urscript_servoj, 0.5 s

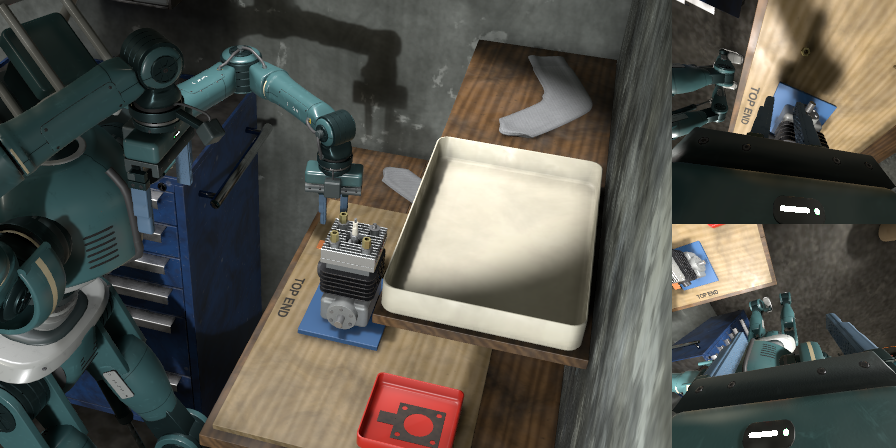R joints 164 32 -117 88 -31 110 -128, 311 -166 527, 0 0 -100, 0 -100 0, 110. L joints 94 76 -94 112 -89 89 -43, 399 362 150, 1 -1 -100, 98 19 0, 28. Torso joints 420. Base. Camera 799 -1071 1240, -21 77 -60, 96 29 3
servoj([2.8616, 0.5573, -2.0439, 1.5443, -0.5348, 1.9256, -2.2296]) # right
rq_move(0) # right
servoj([1.6432, 1.3277, -1.6433, 1.9612, -1.5516, 1.5523, -0.7439]) # left
rq_move(191) # left
set_torso([0.420])
set_base([0.000, 0.000, 0.0000])

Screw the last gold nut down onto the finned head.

servoj([2.8616, 0.5585, -2.0443, 1.5457, -0.5352, 1.9253, -2.2295]) # right
servoj([1.4705, 1.3587, -1.6930, 1.7733, -1.6377, 1.3450, -0.2717]) # left
set_base([0.000, 0.000, 0.0001])
